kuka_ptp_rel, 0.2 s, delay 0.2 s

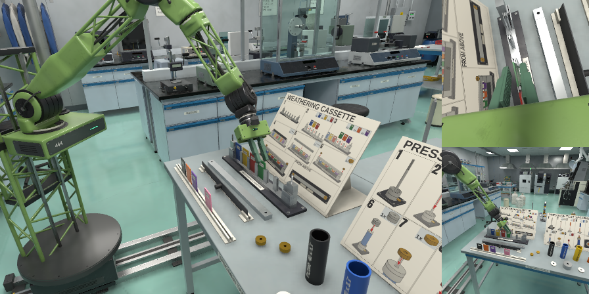R joints -7 51 98 -80 31 -54, 1001 -11 89, 43 -46 -78, -74 -67 -1, 18. Torso joints 628. Base. Camera 1138 -853 519, -29 87 -40, 95 30 -4

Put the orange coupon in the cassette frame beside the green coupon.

PTP_REL {A1 1.13, A2 -1.89, A3 2.27, A4 10.52, A5 -1.63, A6 -11.14}
GRIP(21.0)
